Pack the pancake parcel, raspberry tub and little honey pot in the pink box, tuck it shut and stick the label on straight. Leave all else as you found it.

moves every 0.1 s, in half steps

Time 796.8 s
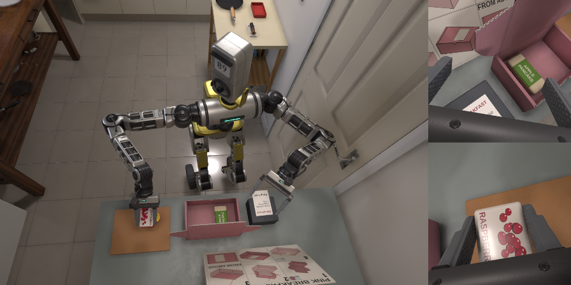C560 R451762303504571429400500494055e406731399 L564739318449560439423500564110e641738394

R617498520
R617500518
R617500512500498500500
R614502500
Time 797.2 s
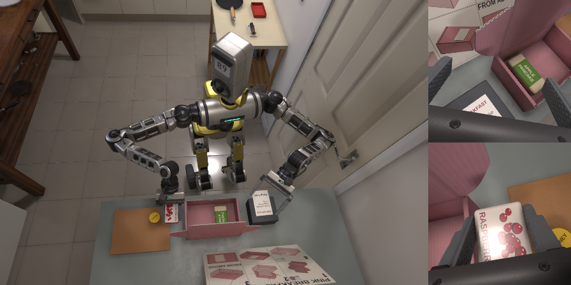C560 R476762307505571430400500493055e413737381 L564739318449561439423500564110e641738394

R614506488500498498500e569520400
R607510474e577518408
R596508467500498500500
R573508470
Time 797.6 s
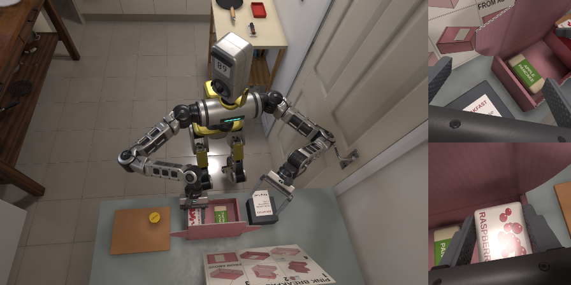C560 R499763302506571430400500492055e429741361 L564739318449561439423500564110e641738394

R547504479
R522502491
hold
R500500500
hold
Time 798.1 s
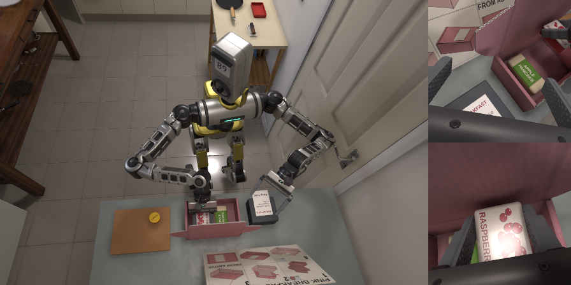C560 R505764299506571430400500492055e435743357 L564739318449560439423500564110e641738394

R500502500
R500510500
R498522498
R498542496
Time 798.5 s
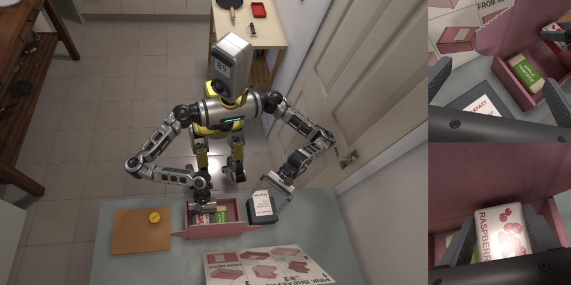C560 R505767299506571430400500492055e434744357 L564739318449560439423500564110e641738394

R498558496
R498568498
R500568500
R500560502
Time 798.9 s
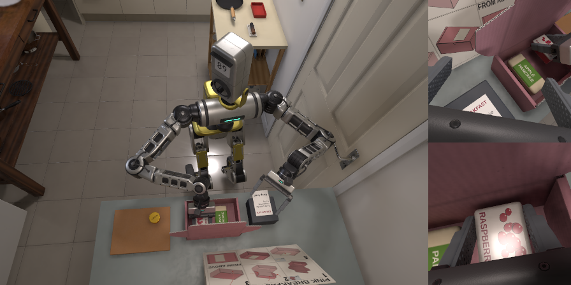C560 R505782298506571430400500492055e433749359 L564739318449560439423500564110e641738394

R500548502
R500530500
R500518500500500500510
R500506500500500500509
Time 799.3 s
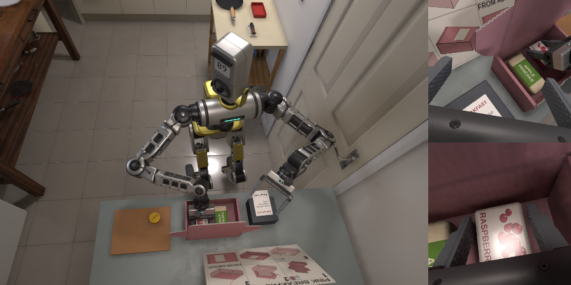C560 R505788298506571430400500492065e433752360 L564739318449560439423500564110e641738394

R500502500
hold
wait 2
R500486500
R500468500e496480496
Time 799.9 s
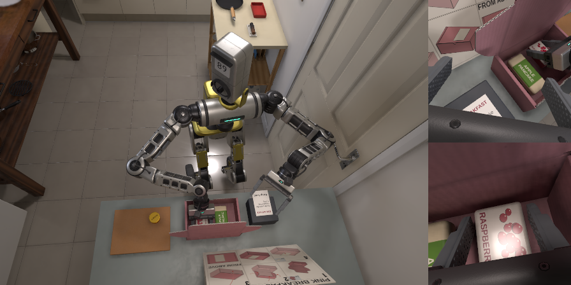C560 R505787298506571430400500492064e433752360 L564739318449560439423500564110e641738394

R500442500
R496426502
R480420507506504500500
R459424514512508499504
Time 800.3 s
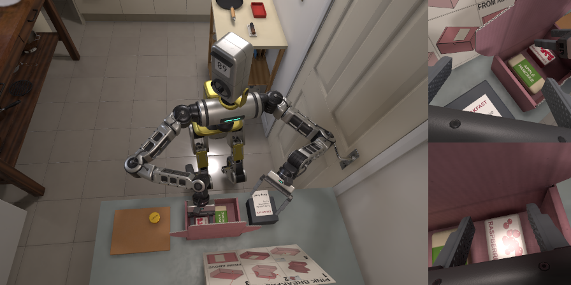C560 R503772299505572431400501493064e433745359 L564739318449560439423500564110e641738394

R431438526520514497500
R408456535528520497500
R392478540532526496500
R386494542534528496503
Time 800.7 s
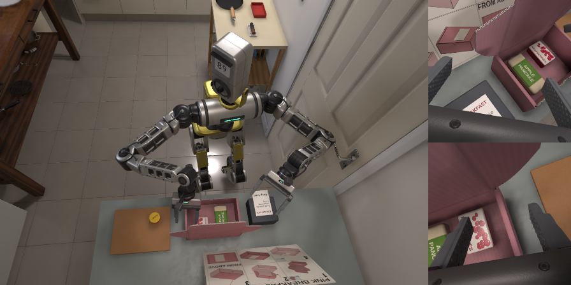C560 R485762306499583445400503507068e424739366 L564739318449560439423500564110e641738394

R386512542536526496500
R390526542534524496500
R400546537530522498500
R415558527526520499500
